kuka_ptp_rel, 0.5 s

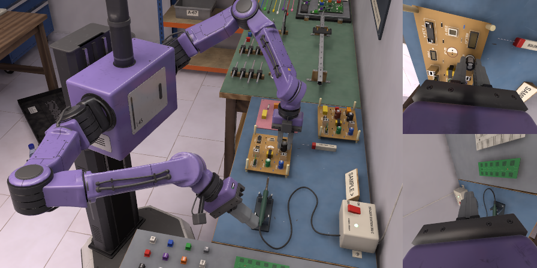R joints 115 70 68 118 52 55 119, 593 -247 953, 74 21 -64, -62 -17 -77, 0. L joints 129 35 40 100 -40 -74 -10, 518 207 845, 1 -1 -100, 96 27 0, 20. Torso joints 637. Base. Camera 835 -920 1748, -39 70 -60, 87 49 -1

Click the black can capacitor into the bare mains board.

R: PTP_REL {A1 -0.17, A2 -0.47, A3 -0.01, A4 -0.54, A5 0.21, A6 -0.14, A7 -0.04}
L: PTP_REL {A1 -1.91, A2 -0.69, A3 -0.47, A4 -0.73, A5 -1.30, A6 2.03, A7 -0.66}
L: GRIP(0.5)
